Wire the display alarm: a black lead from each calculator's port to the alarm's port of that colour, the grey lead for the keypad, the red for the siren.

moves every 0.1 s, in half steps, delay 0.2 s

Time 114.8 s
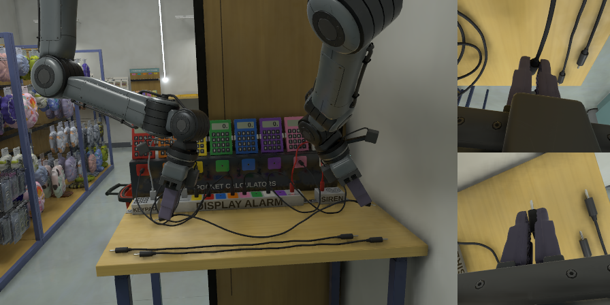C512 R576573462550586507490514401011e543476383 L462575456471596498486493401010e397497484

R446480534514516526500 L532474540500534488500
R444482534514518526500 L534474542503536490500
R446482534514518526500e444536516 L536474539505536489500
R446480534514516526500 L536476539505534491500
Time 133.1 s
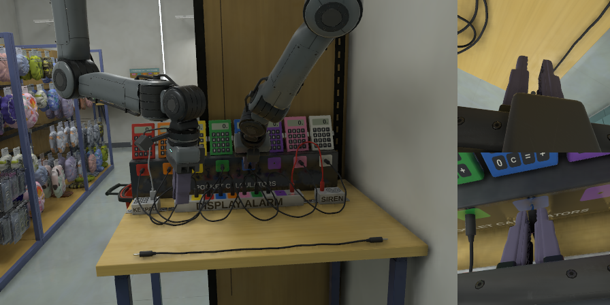C512 R513566525495571570600500507010e547468426 L471565450489599509537512408016e403498496

R501488532
R500492528
R502496512502500500500
R502500500498500500500
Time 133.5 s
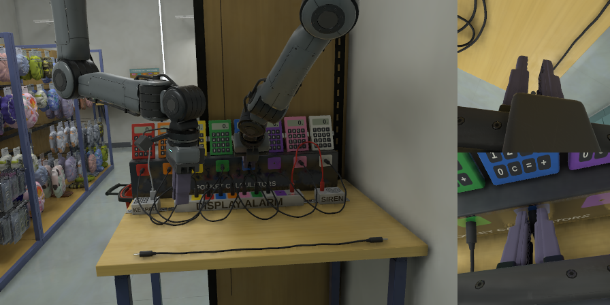C512 R512566527495570571600500506010e546469427 L471565450489599509537512408016e403498496

R502500498498500500500
hold
hold
hold
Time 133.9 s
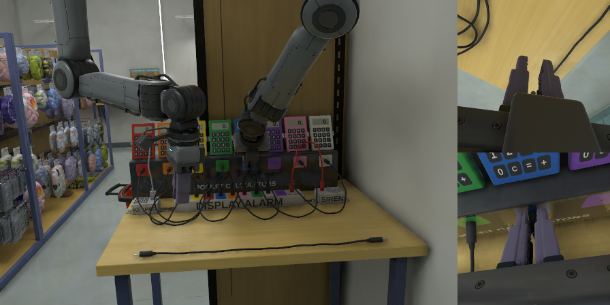C512 R512566527495571570600500507010e546468426 L471565451489599509537512408016e403498496

hold
R501500496
hold
hold
R502500498
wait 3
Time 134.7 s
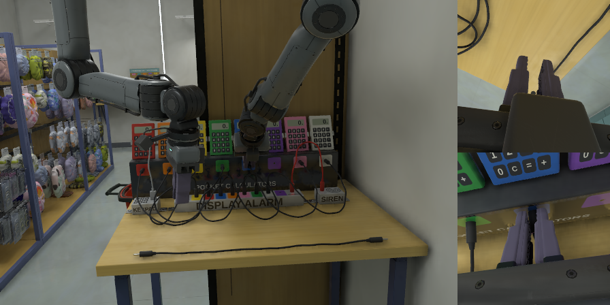C512 R512566527495571570600500507010e546468426 L471565451489599509537512408016e403498496

R500500500
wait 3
R500500500500500500510
R500500500500500500506
hold
hold
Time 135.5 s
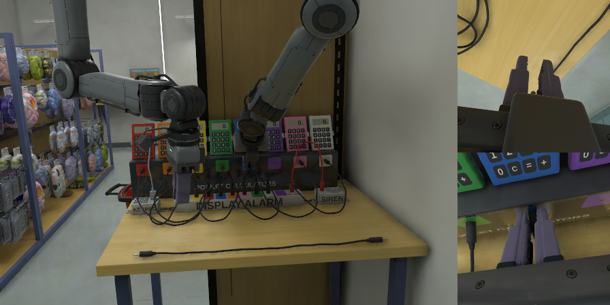C512 R512566527495571570600500507010e546468426 L471565450489599509537512408016e403498496

hold
R500500500
hold
R501498478 L494502483495506505500
R505498447 L480502458486514512500
